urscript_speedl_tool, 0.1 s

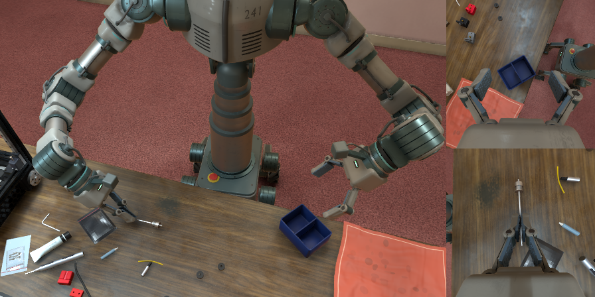R -234 761 429, 62 77 -18, -30 1 -95, 2. L 201 631 403, -62 78 -4, -5 1 100, 96. Base. Camera 793, 0 76 64, 100 1 0

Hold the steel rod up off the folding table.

speedl(in_tool([0.153, -0.024, -0.023, 0.05, -0.01, -0.06]), a=5) # right
rq_move(255) # right
speedl(in_tool([0.000, 0.000, 0.000, 0.00, 0.00, 0.00]), a=5) # left
rq_move(0) # left
set_base([0.000, 0.000, 0.00])
